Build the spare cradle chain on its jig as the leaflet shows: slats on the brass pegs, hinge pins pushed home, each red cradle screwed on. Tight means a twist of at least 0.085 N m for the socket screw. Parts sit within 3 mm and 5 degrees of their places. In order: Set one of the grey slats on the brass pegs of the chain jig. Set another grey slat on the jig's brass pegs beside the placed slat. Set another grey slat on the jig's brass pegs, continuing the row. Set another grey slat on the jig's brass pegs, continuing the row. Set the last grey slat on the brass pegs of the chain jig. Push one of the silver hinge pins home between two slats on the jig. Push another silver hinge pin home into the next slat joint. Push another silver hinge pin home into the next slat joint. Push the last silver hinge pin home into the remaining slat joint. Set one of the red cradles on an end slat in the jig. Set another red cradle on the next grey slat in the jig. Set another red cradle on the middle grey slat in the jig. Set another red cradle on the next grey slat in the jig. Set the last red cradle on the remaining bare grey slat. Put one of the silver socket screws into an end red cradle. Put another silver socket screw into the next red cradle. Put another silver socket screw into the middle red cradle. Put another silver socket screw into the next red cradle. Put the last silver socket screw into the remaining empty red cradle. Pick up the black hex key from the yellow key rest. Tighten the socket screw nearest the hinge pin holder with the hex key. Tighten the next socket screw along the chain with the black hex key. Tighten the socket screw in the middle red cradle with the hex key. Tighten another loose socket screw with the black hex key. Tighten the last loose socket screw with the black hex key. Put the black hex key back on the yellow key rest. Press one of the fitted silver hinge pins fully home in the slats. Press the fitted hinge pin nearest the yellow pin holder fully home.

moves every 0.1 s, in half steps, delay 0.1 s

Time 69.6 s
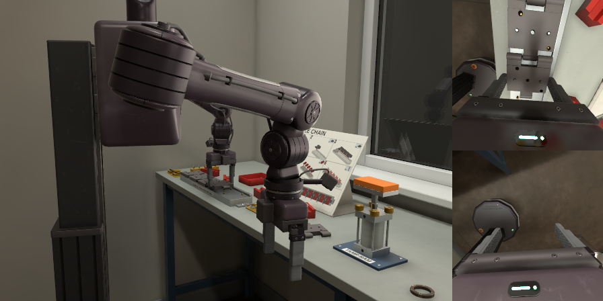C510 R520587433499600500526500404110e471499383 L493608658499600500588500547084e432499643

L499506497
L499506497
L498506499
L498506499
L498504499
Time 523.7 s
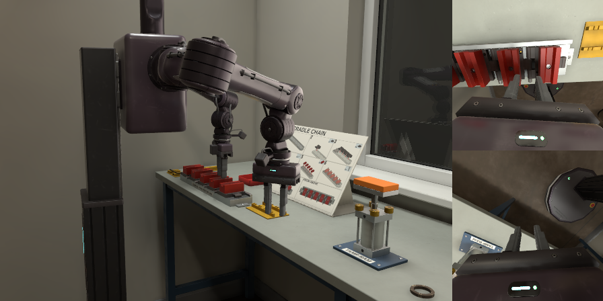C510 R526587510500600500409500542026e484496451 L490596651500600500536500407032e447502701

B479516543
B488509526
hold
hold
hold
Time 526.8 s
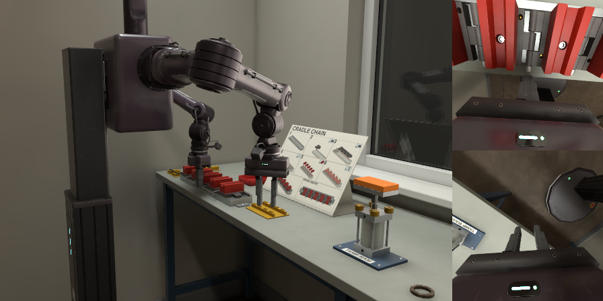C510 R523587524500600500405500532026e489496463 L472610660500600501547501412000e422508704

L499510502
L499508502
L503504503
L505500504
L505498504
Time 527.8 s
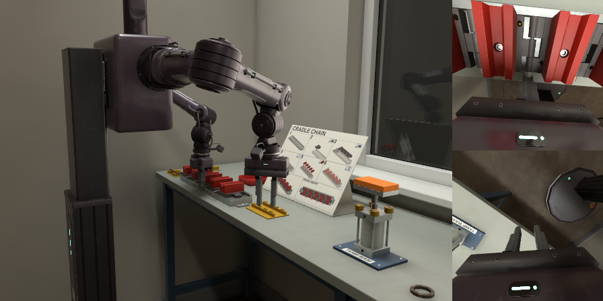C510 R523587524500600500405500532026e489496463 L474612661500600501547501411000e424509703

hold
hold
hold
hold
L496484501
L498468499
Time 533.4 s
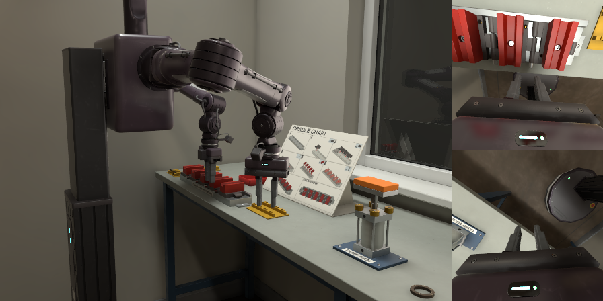C510 R523587524500600500405500532026e489496463 L482599643500600500547500412026e440503698

L458446539e445450523
L452446546e433454521
L448446551e416464522
L447450550e411472516
L452454548e420472507
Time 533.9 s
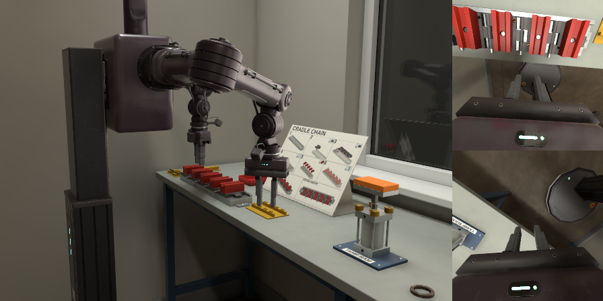C510 R523587524500600500405500532026e489496463 L471584655500600500547500412026e423490704

L464466535e441482502
L477480520
L489492509
L497496503502500501500
hold
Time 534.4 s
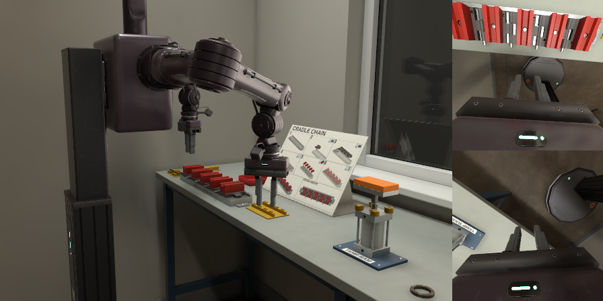C510 R523587524500600500405500532026e489496463 L463576663500600500547500412026e407486706

hold
hold
hold
hold
L498500499
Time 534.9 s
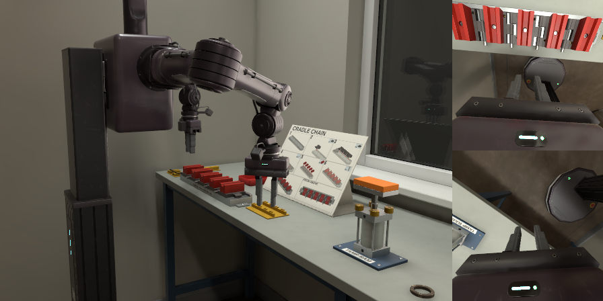C510 R523587524500600500405500532026e489496463 L463576663500600501547500412026e408486706

hold
hold
hold
hold
hold
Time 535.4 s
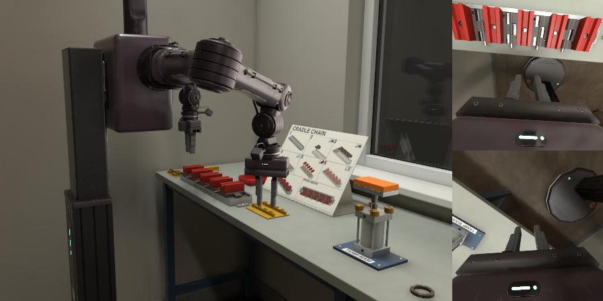C510 R523587524500600500405500532026e489496463 L463576663500600501547500412026e408486706

done
